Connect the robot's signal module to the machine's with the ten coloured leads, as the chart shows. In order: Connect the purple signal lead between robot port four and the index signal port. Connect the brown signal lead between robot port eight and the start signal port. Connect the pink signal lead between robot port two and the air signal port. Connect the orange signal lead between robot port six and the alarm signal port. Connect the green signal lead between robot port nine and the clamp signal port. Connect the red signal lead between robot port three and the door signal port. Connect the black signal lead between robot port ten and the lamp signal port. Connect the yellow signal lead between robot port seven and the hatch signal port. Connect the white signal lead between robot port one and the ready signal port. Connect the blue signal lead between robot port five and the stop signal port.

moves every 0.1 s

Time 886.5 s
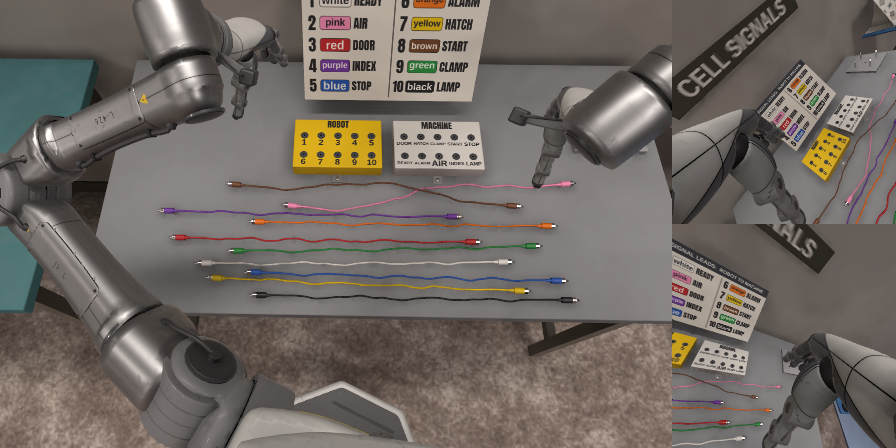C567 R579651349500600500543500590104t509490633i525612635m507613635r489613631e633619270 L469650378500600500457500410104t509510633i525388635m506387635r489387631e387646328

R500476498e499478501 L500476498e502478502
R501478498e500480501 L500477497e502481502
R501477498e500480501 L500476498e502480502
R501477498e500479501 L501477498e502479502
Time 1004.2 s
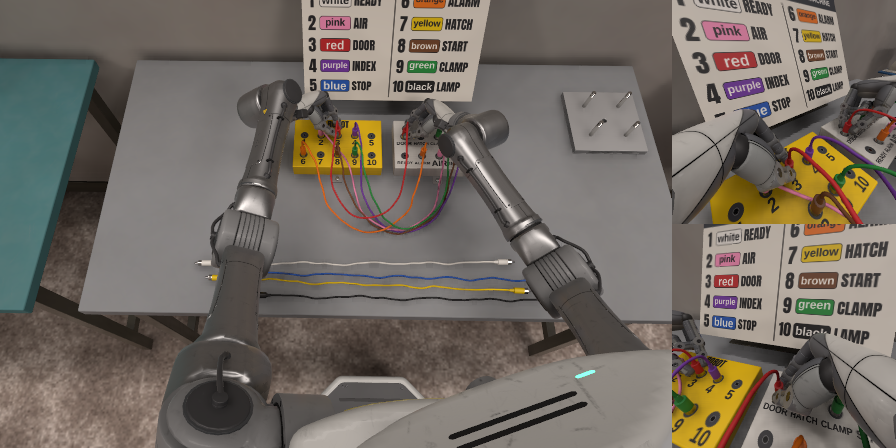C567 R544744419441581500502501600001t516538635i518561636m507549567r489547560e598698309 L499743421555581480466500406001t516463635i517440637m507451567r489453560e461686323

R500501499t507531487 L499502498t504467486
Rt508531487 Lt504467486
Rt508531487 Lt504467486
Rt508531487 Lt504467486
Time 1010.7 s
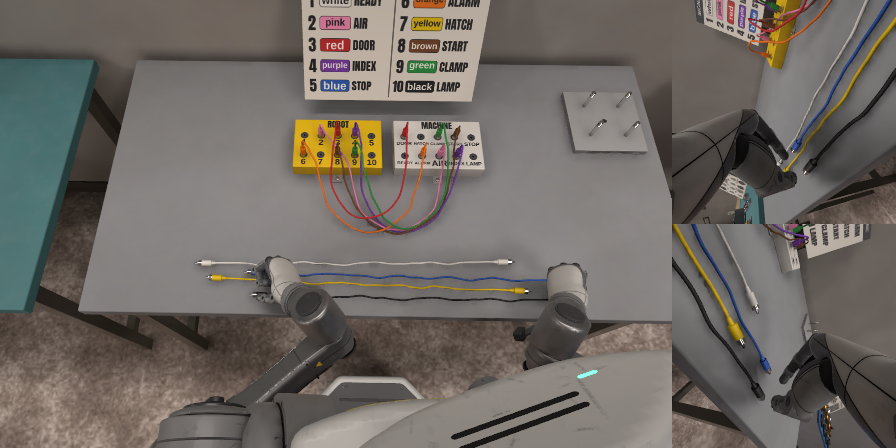C567 R626747317565576499501499600009t516532634i517569635m507547581r489543571e658695234 L459747320434575495509501400010t516468634i516431635m507453580r489457571e435720236

R499520499500500482500e482518512 L500520499499507516500
R498520499500501483500e481518511 L501520498499507516500
R498518499500501486500 L501518498499506515500
R498514499500500491500 L500515498499504509500
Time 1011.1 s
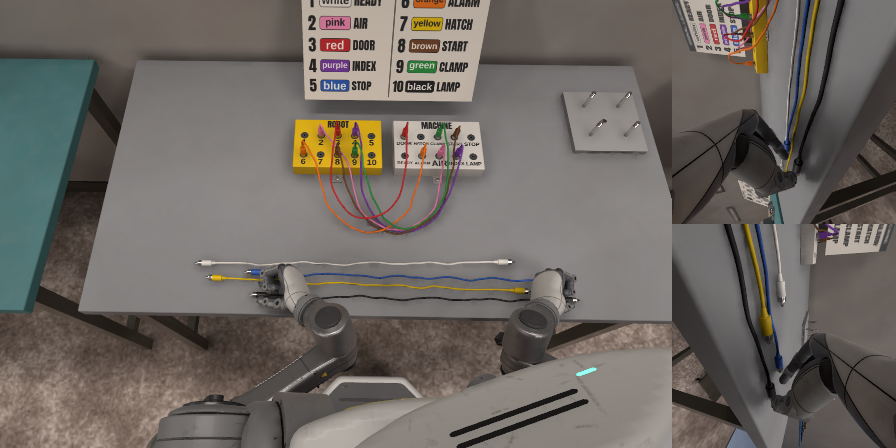C567 R626754317580559499502499600009t516532634i517569635m507547581r489543571e651702239 L459754320419558501500501400010t516468634i516431635m507453580r489457571e434719238

R499511498 L499512499499502504500
R500507499500500499500 L499509499
R500505499 L500506499
hold
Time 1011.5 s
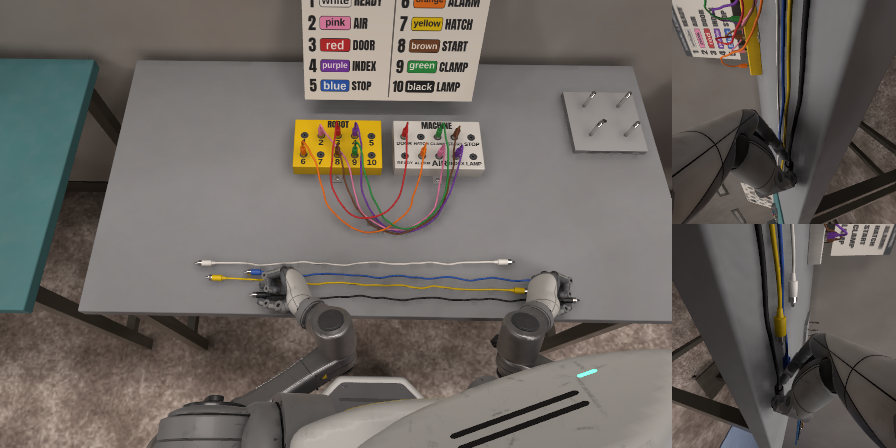C567 R626757317582558499502499600009t516532634i516569635m507547581r489543571e649703239 L459757320418557501498500400010t516468634i516431635m507453580r489457571e435720239

hold
Rt500501500i500498500 Lt500498500i500501500
Rt501505500i501495500 Lt501495500i501504500
hold
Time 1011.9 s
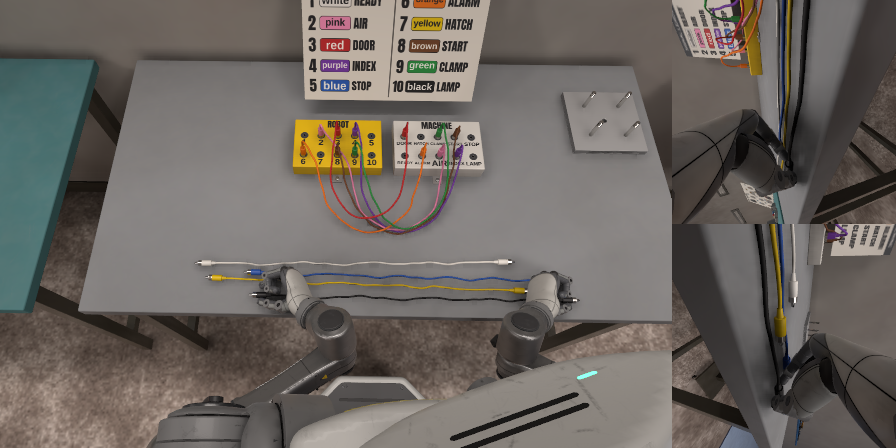C567 R626757317582558499502499600008t516533635i516567636m507547581r489543571e649703240 L459757320418557501498500400009t516467635i516431636m507453580r489457571e435720239

Rt501506500i501494500 Lt501494500i501505500
Rt501506500i501493500 Lt501493500i501506500
Rt501507499i501493499 Lt501492499i501507499
Rt501508499i501491499 Lt502491499i501508499
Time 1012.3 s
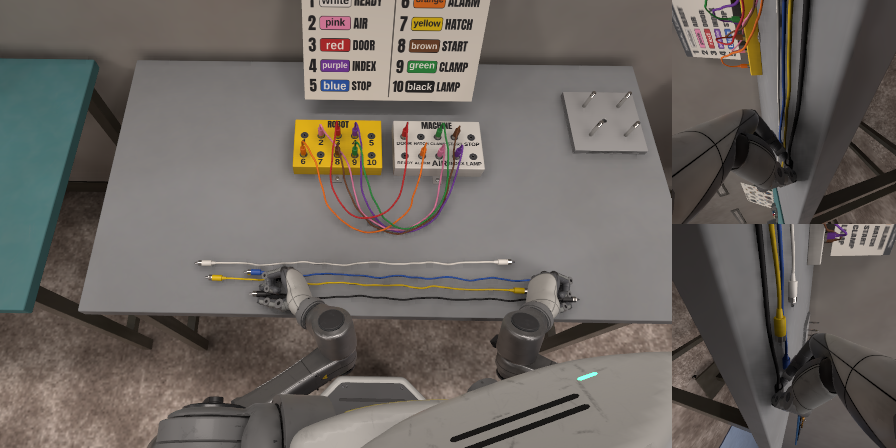C567 R626757317582557499502499600003t516535635i517563636m507547581r489543571e649703240 L459757320418557501498500400004t516465636i517436636m507453580r489457571e435720239

Rt501505499i501495499 Lt502490499i501507500
Rt502515495i503486495m500500498r500500499 Lt501494498i501503499
Rt503525490i505476489m500500496r500500497 Lt502484495i502512495m500500498r500500498
Rt504531487i506469485 Lt503474490i504522490m500500496r500500497
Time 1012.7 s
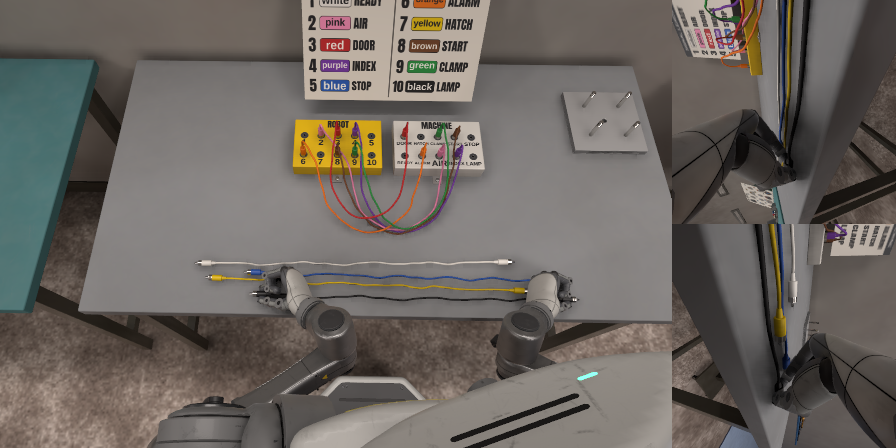C567 R626757317582557499502499600001t516537635i517561636m507547578r489543569e649703240 L459757320418557501498500400002t516463635i517438636m507453579r489457570e435720239

Rt504530487m500500497r500500497 Lt504468486i506529486r500500497
Rt504530487i506471486m500500497r500500497 Lt504468486i505527487m500500497r500500497
Rt504530488m500500497r500500497 Lt504468486m500500497r500500497
Rt503530488m500500497r500500497 Lt504469487m500500497r500500497
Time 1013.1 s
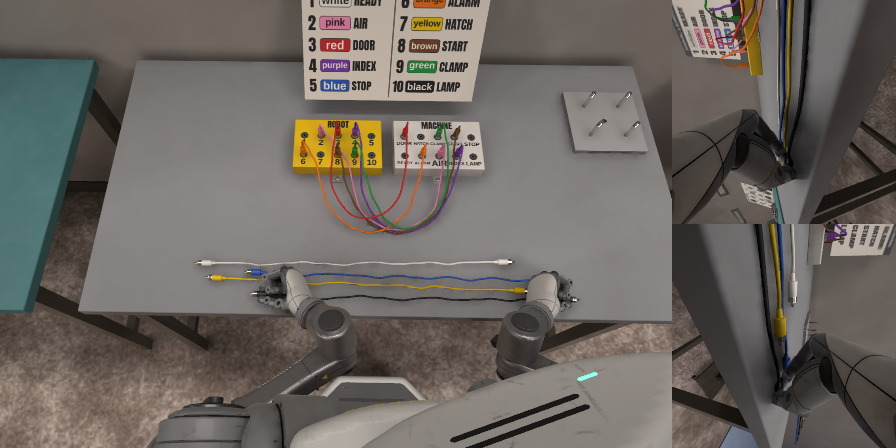C567 R626757317582557499502499600000t516538635i517561636m507547574r489544565e649703240 L459757320418557501498500400000t516462635i517438635m507453575r489457566e435720239

Rt503530488m500500497r500501497 Lt503469487i505528487m500500497r500500497
Rt503530488m500500497r500501497 Lt504469487m500500497r500499497
Rt503530488m500500497r500501497 Lt504469487m500500497r500499497
Rt503530488m500500497r500501498 Lt503469487m500500497
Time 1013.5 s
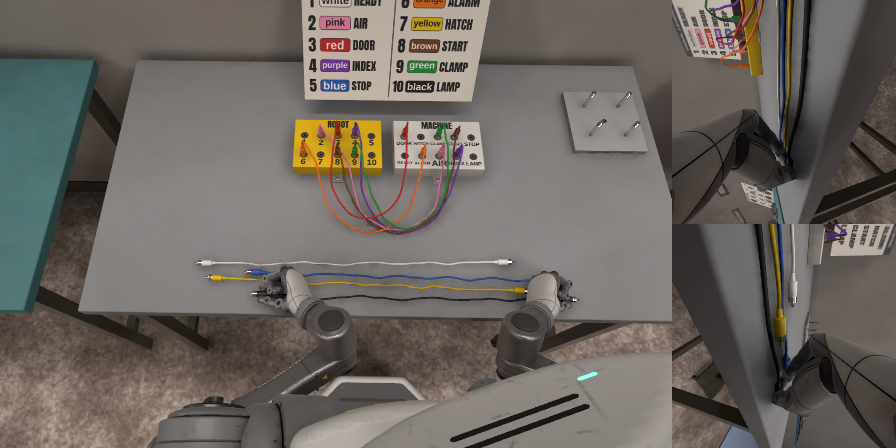C567 R626757317582557499502499600000t516538635i517561636m507547571r489545562e649703240 L459757320418557501498500400000t516462635i517438635m507453571r489456563e435720239

R499499499t503530488m500501497 L499500499t503469487m500500497r500499498
R499496499t503530488r500502499 L499497500t503469487m500499498
R499489501500500502500t503530488 L500490501500500498500t503469487m500499498r500498499
R499482502500500503500t502522492i504478491 L501483502500501496500t503472489i504525489
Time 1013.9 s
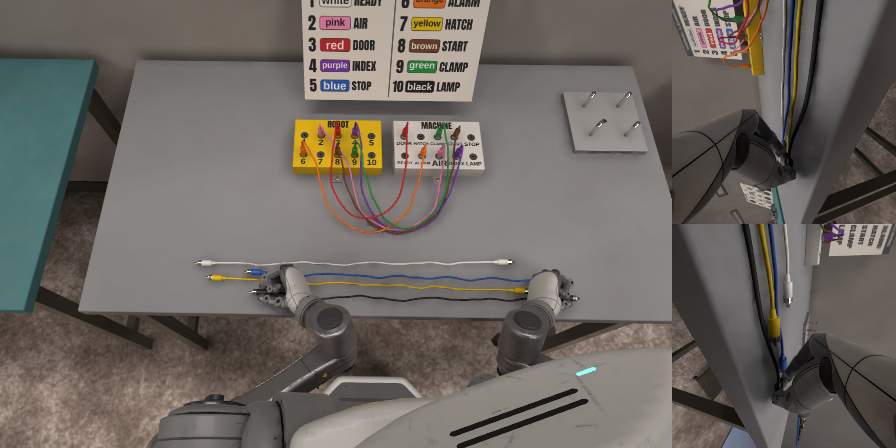C567 R626754318581559499502499600001t516538635i517561636m507549568r489547560e650703239 L459754321419558501498500400001t516462635i518438636m507451568r489454561e434720239

R497477504500500506500t501514495i502485494m500500499 L503477503499501494500t502481493i502517493r500499499
R496476505500500508500t501515495 L505476505499501492500t502483494i502515494e497499506
R496480506500500508500t501515495 L505480506499501492500t502480493i503518493e498500507
R497486505500500507500t502515495i503485495 L504486505499501493500t503477492i504521492
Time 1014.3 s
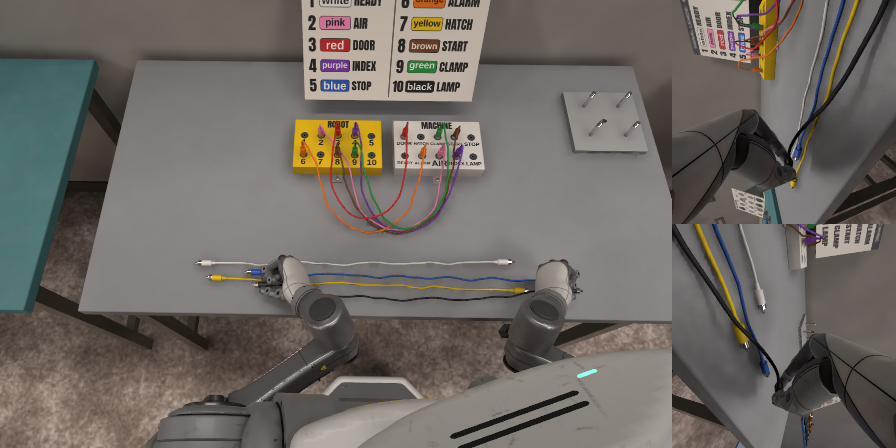C567 R625747319575566499502500600002t516537635i517561636m507549567r489547560e652701240 L461747323424566502497499400001t516462635i517438636m507451568r489454560e433719240

R498492503t502518494i503482493 L502493503t503474490i504524490
Rt501515496i502485495 Lt503476491i503522491
Rt501515496 L500499499t502485495i501515494
Rt502515495 Lt502485495
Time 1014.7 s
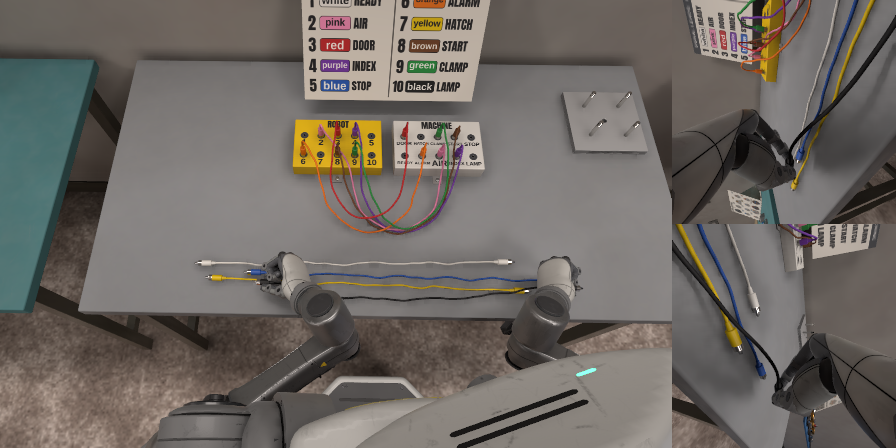C567 R624745320573569499502500600002t516537635i517562636m507549567r489547560e653700240 L462745324427568502496498400001t517461635i520437636m507451568r489454560e434719241

R499499499t502515495 Lt502485495
Rt502515495i503484494
Rt501515495
Rt501515495
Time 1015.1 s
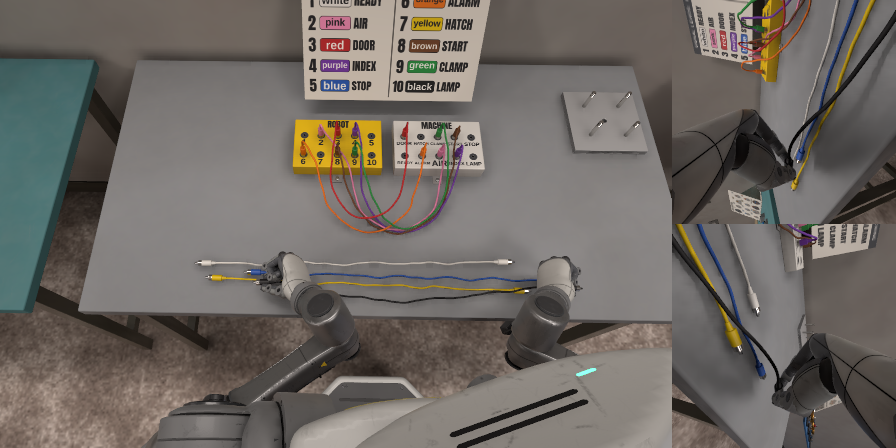C567 R624745320573569499502500600002t516537635i518561636m507549567r489547560e653700240 L462745324427568502496498400001t516462635i518437636m507451568r489454560e434719241

Rt501515495
R499499499t501515495 L500499500500501499500
R498494503500500502500t501515495e503497505 L501494503499501497500
R496488508500500505500t501515495 L504488508499501495500
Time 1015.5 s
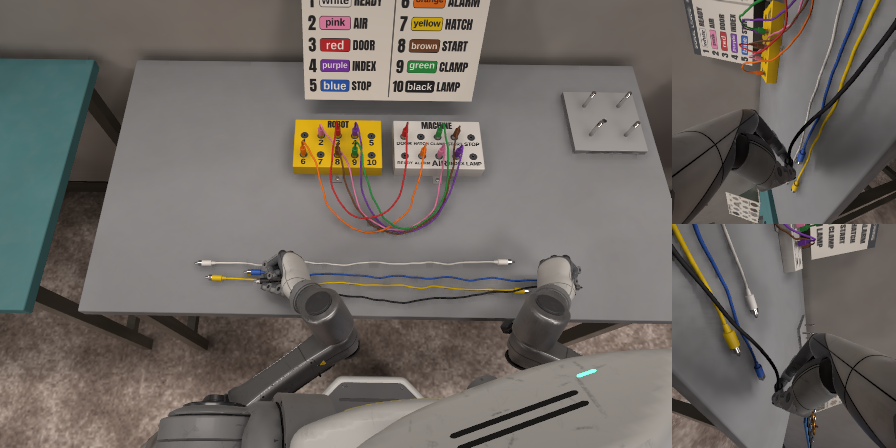C567 R624744321571570499502500600002t516537635i518561636m507549567r489547560e653700240 L462744324428570502495497400001t516462635i518437636m507451568r489454560e434719241

R494480515500500509500t501516495 L509480516499501492500
R492475521500500512500t502516495 L513476523498502488500
R488470529500500516500t502515495 L518471531497502484500
R486469535501500518500t502515495e501497527 L521470537497503482500e519503540
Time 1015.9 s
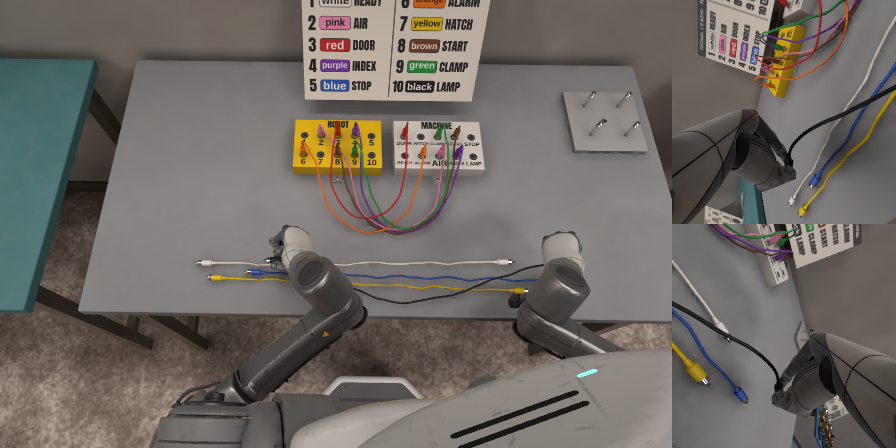C567 R619734331557582499502500600002t516537635i518561636m507549567r489547560e654699246 L469734335442582501492495400001t516462635i518437636m507451568r489454560e439721250

R485470539501500520500t502515495 L523471541497503481500t503483494i502516494e520501544
R485472539501499520500t502517495i502484494 L522473541497503480500
R484473539500499521500t502517495 L523473541497504479500t504480494i503519493
R484474539501500521500t502520494i503481493 L523473541498504479500t504478492i503522491
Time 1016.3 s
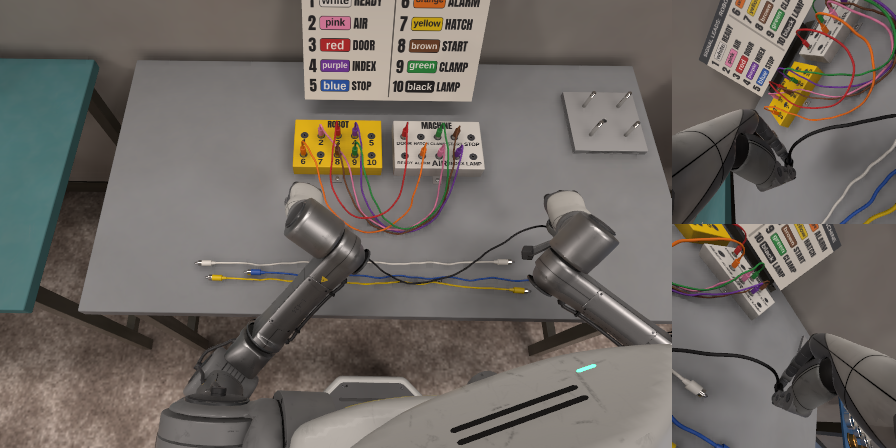C567 R613725346535594499501500600002t516537635i517561636m507549567r489547560e653697258 L479725350464593498486493401001t517461635i518437636m507451568r489454560e448720268

R484476539501500520500t503523492i504478491 L523476542498503480500t504475491i503524490e519491542
R484480540501500520500t503525490i505476489 L523481543497503480500t505473489i504527488e506485543
R484485541501500520500t503527489i505473487 L523486543497503480500t505470487i506529486e503484539
R484490542501500520500t504530488i506470486 L523490544498503479500t505470487e500483535
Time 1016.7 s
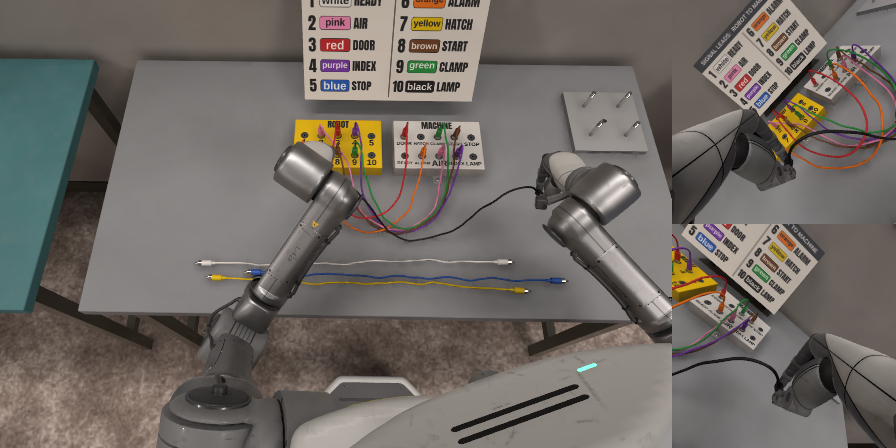C567 R605717365503600499502500600001t516538635i517561636m507549567r489547560e650697270 L492717370494600493479492403000t517461635i517437636m507452567r489454560e453715285

R484494542501500521500t504530488 L524495545498503479500t505470487e499484532
R484497542501500521500t504530488 L523498545497503479500t505470488i506529487
R483499542501500520500t504529488 L523500545497503479500t505470488
R484501542501501520500t504529488 L524501545498503479500t505470487e503481528
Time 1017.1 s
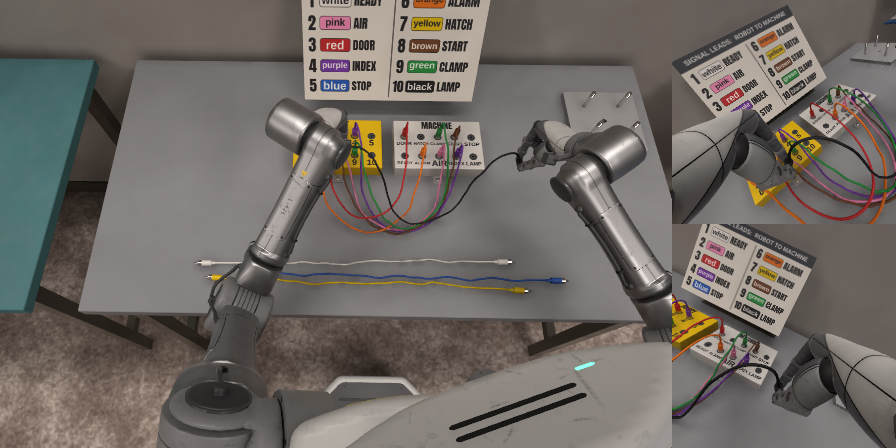C567 R597716383475597499501501600001t516538635i517561636m507548567r489547560e643698280 L504716389522597487472494404000t517461635i517437636m507452567r489454560e456708298

R484502542502501520500t504529488 L525502546498503479500t505471487i506529486e501479529
R483503542502501520500t504529488 L523505545498502479500t505471487e506479528
R484510538501500519500t504529488 L522516541498502480500t505471487e506481525
R488519532501500517500t504529488 L519528534499501483500t505471487e507483520
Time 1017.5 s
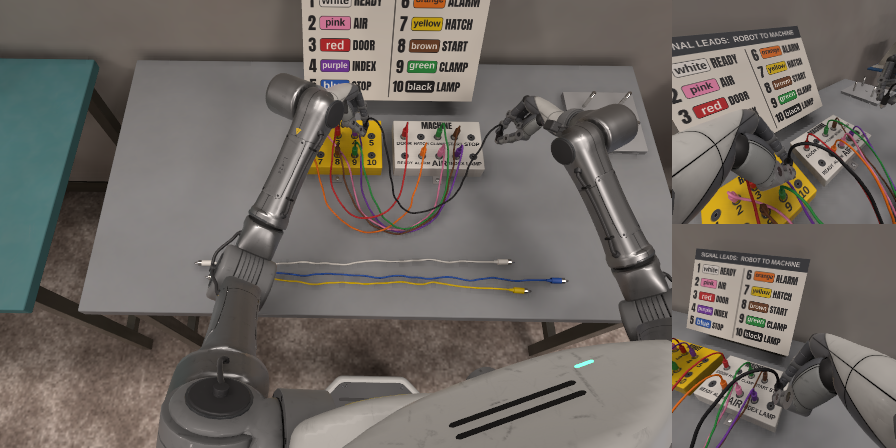C567 R591717399452587500501501600001t516538635i517561636m507548567r489547560e635698290 L514719405544588481466497406000t517461635i517437636m507452567r489454560e458700310

R492529519501501512500t504529488 L512539519499500488500t505471487e505492509
R495533506501501506500t504529488 L507542504500499493500t505471488e499499500
R496533498501501502500t504529488 L502536494501499497500t505471488e496505495
R494529497t504529488 L501525491t505471488
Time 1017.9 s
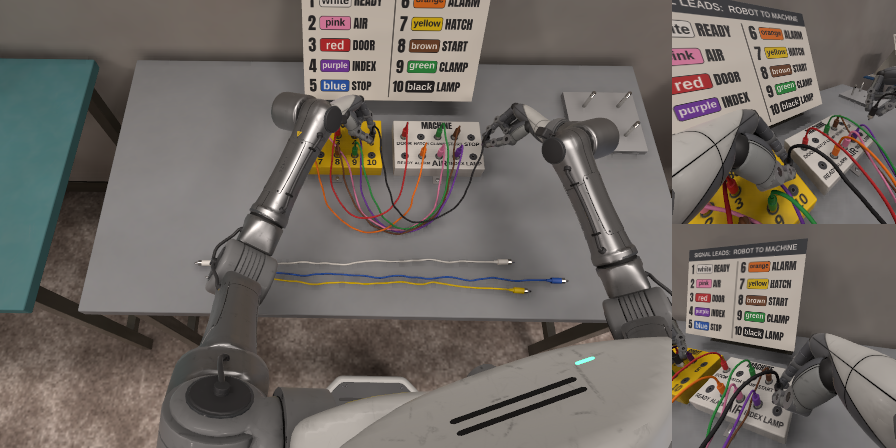C567 R587731404441581501501500600001t516538635i517561636m507548567r489547560e630701291 L519734409554581480465500406000t517461635i517438636m507452567r489454560e458698311

R494523498t504529488 L501517490t504469487
R494517499t504529488 L501511491t503477491i504522491
R496511499t503526490i505473488 L500507494t503475490i504523490
R497507499t502518494i503481493 L500505496t503472488i505526488
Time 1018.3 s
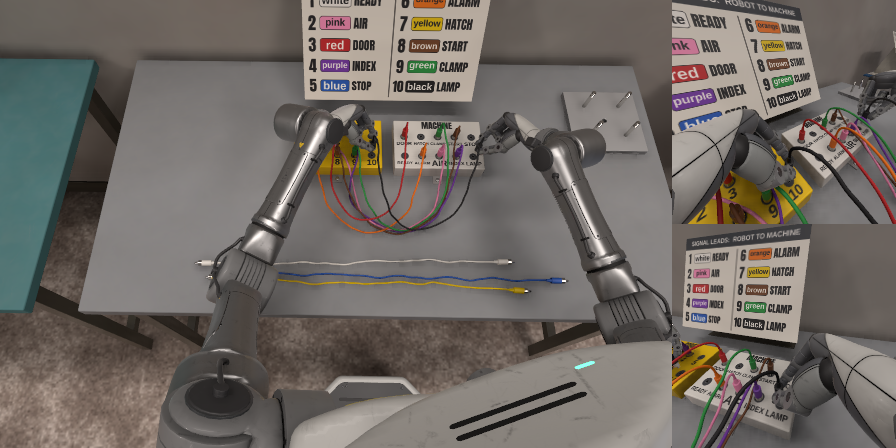C567 R586737404441581501501500600001t516538635i517561636m507548567r489547560e627703290 L520738407554582481466501406000t517461635i520437636m507452567r489454559e458701308

R498503499t501514495i502485494 Lt504469487i503529486
Rt502514495 L499502497t504470487
Rt502515495 Lt504470487
Rt502516495 Lt503469487
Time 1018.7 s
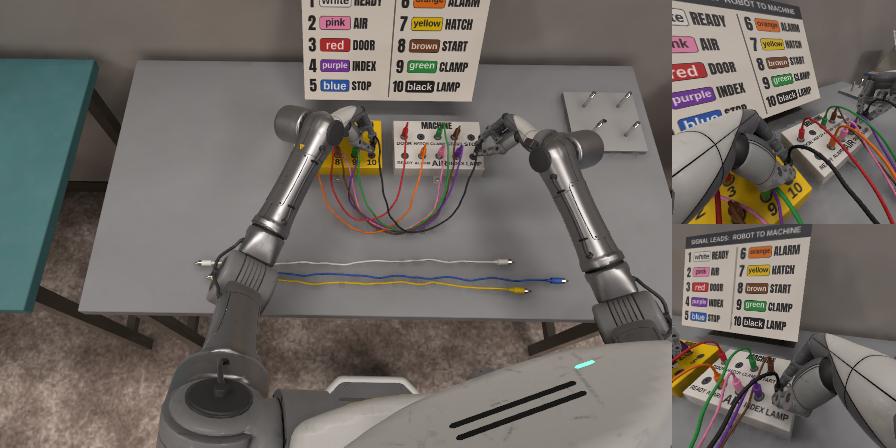C567 R585738404442581501501500600002t516537635i517561636m507549567r489547560e626703290 L520738406554582481466500406000t517461635i517438636m507452567r489454560e458701308

Rt502516495 Lt504469487
Rt502516495 Lt504469487
Rt502515495 L499501499t504469487
R499502500t502515495 L499504498t504469487
R499506501t502516495 L499506497t504469487
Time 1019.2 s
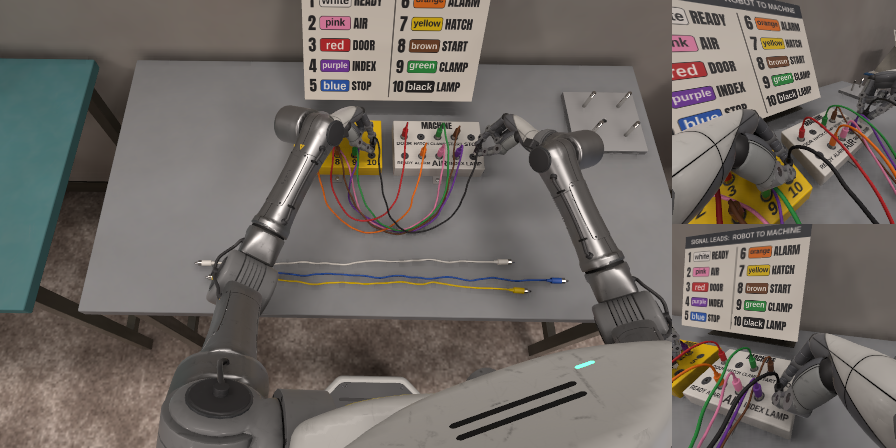C567 R585738404442581501501500600002t516537635i517561636m507549567r489547560e626703290 L520739406554582481466500406000t517461635i517438636m507452567r489454560e458701308

R499506500t502516495 L499507497t504469487
R499504499t502516495 L499506498t504469487
R499503499t502516495 L500505498t504469487
R500503499t502516495 L500505499t504469487
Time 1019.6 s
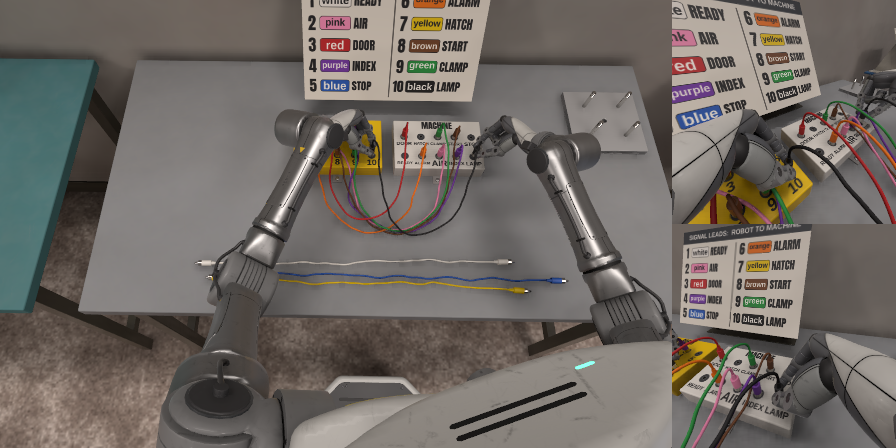C567 R585741404442581501501500600002t516537635i517561636m507549567r489547560e625704290 L520741406554582481466500406000t517461635i517438636m507452567r489454560e458702307

R500503500t502516495 L499506499t504469487
R500504499t502516495 L499506499t504469487
R499503499t502516495 Lt504469487
R499502499500500500500t502518494i503483494 Lt504469487
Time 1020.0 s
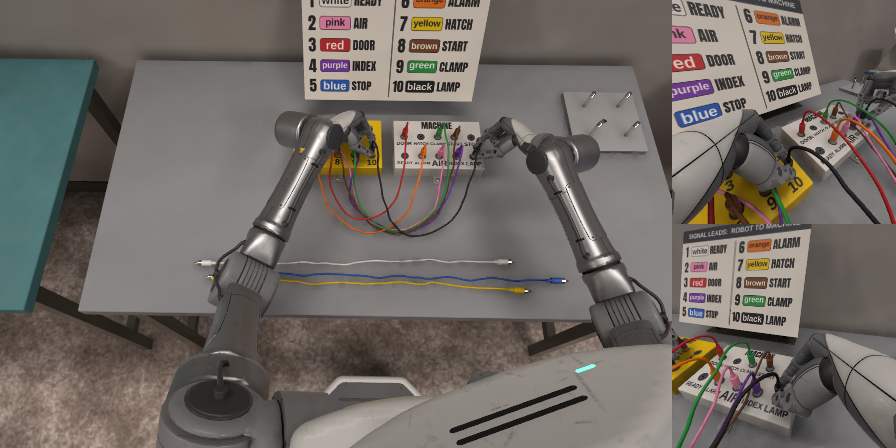C567 R585742404441581501501499600002t516537635i517561636m507549567r489547560e625704290 L520742406554582481466501406000t517461635i517438636m507452567r489454560e458702307

Rt503521493i504480492m500500501 Lt504469487
Rt503524491i504477490 Lt504469487
Rt503528489i504473488 Lt504469487
R499503500t504530488i503471486 L500505499t504469487
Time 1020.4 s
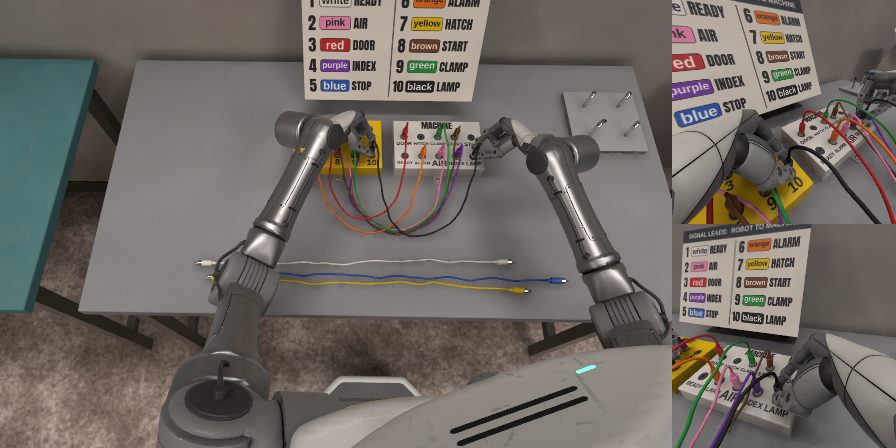C567 R585742404441581501501499600001t516538634i520561636m507549568r489547560e625704290 L520742406554582481466501406000t517461635i517438636m507452567r489454560e458702307

R499504501t504530488i503471486 L500507499t504469487
R499507500t504530488 L500509499t504469487
R499508500t504530488 L500510499t504469487e498497503
R500509500t504530488 L500511499t504469487
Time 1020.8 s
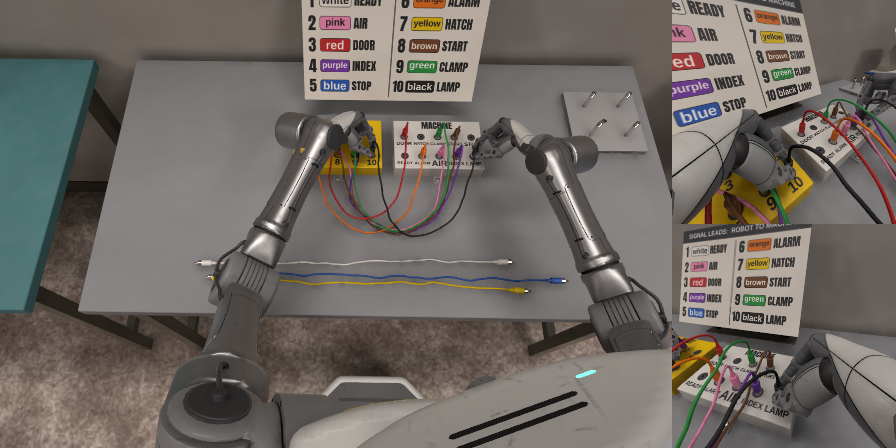C567 R585743404441581502501499600001t516538634i517561636m507549568r489547560e625703291 L520743406555582481466501406000t517461635i517438636m507452567r489454560e458701308

R500510500t504530488 L499512499t504469487
Rt504530488 L500511499t504469487
Rt504530488 Lt504469487
Rt504530488 L500509499t504469487
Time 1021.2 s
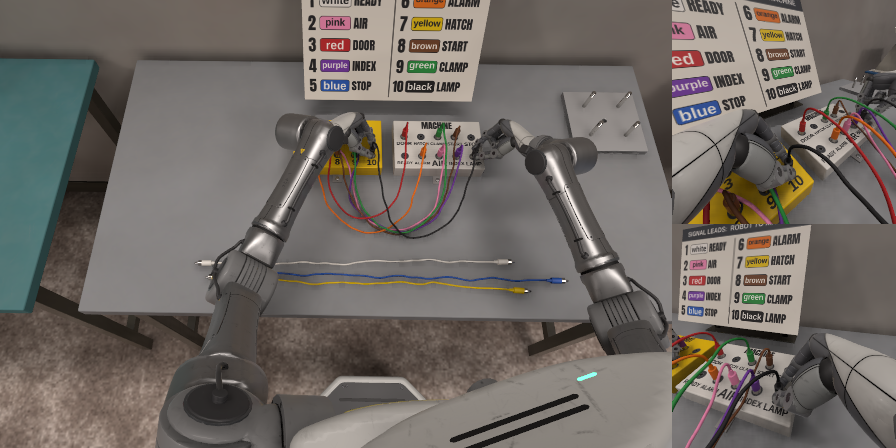C567 R585744404441581502501499600001t516538634i517561636m507549568r489547560e624704291 L520744406555582481466501406000t517461635i517438636m507452567r489454560e458701308

Rt504530488 Lt504469487
R499503500t504530488 L500507499t504469487
R499501500t504530488 L500504499t504469487
Rt504530488 Lt504469487
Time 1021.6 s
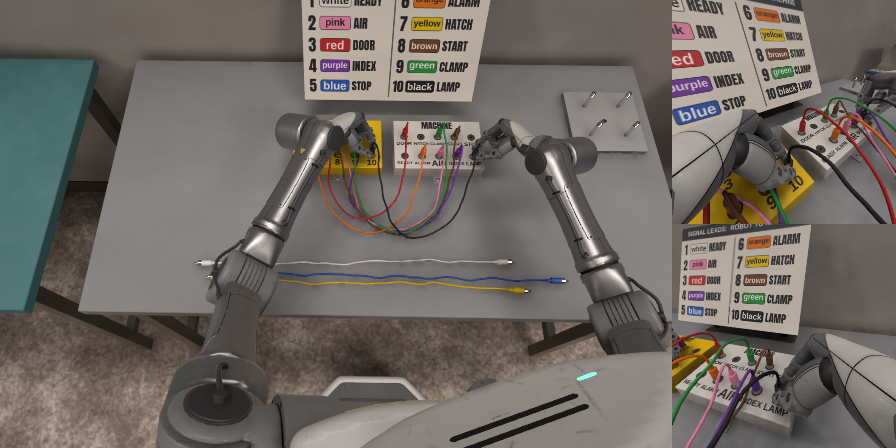C567 R585744405441581501501499600001t516538635i517561636m507549568r489547560e624704291 L520744406554582481466501406000t517461635i517438635m507452567r489454560e458701308

Rt504530488 Lt504469487
R499501499t504530487 Lt504469487
Rt504530487 Lt504469487
Rt503523492i504478491 Lt503469487i505528487
Rt501508498i501492498 Lt503478491i504520491m500500502r500501503
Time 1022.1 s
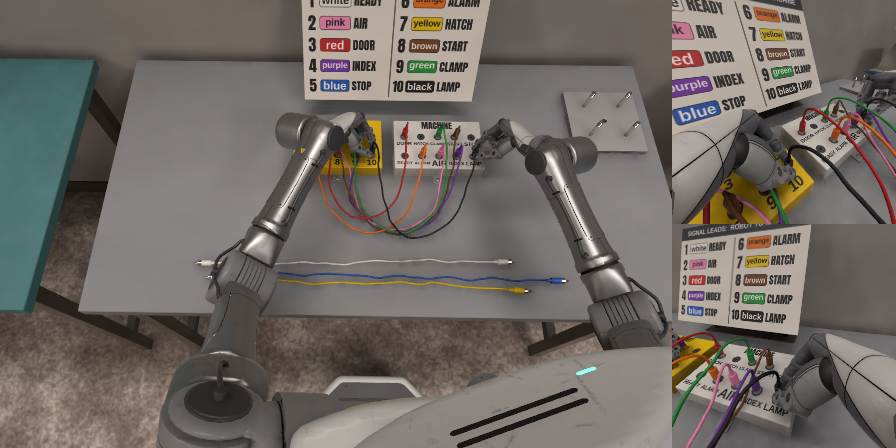C567 R585744404441581501501499600001t516538634i517561636m507549568r489547560e625704291 L520744406554582481466501406000t517461635i517438636m507452567r489454560e458701308

Rt500499500i499500500 Lt500493497i500505497m500501505r500502505
Ri499500500 Lt499505499i498495499m499501510r500504508
Rt500499500i500500499 Lt499506500i498493500m499501510r500503508
Ri500500499 Lt499506500i499493501m500499507r500500508
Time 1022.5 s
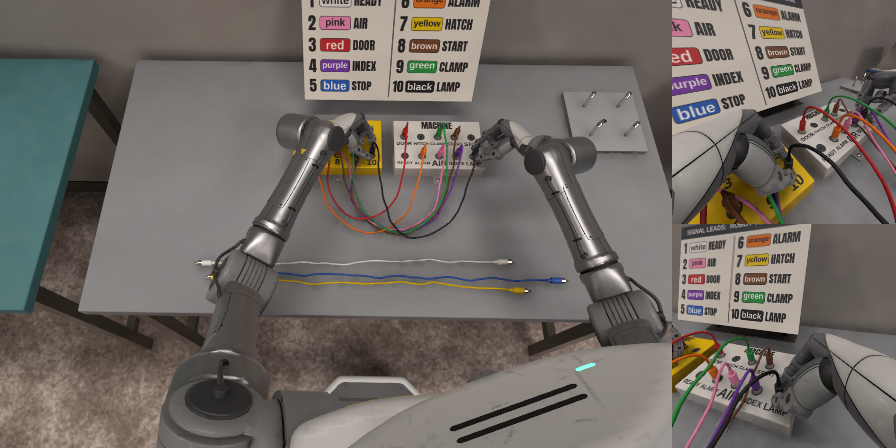C567 R585744405441581501501500600005t516535635i517562636m507549568r489547560e624704291 L520745406554582481466500406007t516466634i517432635m506454578r489458569e458701308

Rt500498499i500503499 Lt499505500i499497501m500500505r500499504
Rt499495499i499508499m500499503r500499503 Lm500499505
Rm500498505r500497506 Li500502500r500499501
Rt500499500i500504500m499499508r500497507
